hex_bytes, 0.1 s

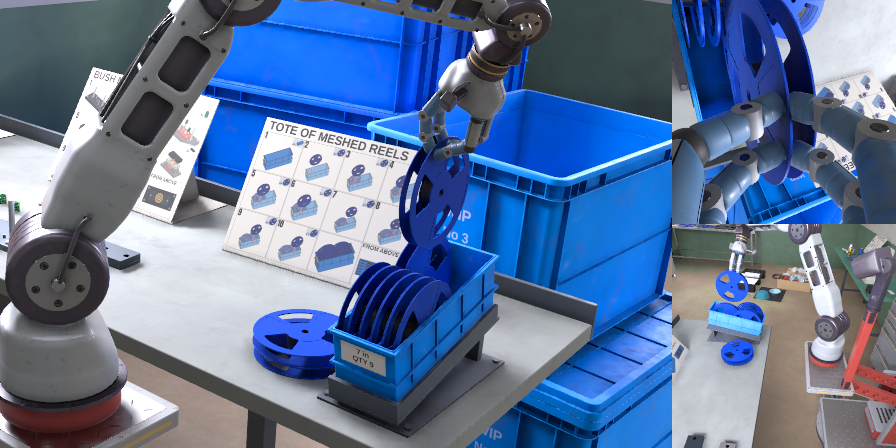R 189 391 1434, -25 88 41, -79 -43 44, 0, tips 18 -7 145, 18 7 145, -18 7 146, -18 -8 145. Base. Camera 802, 3 35 94, 100 -8 0

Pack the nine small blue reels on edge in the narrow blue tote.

7FD7CE88E800800800FFF800800800800800800800800800800800800800800800
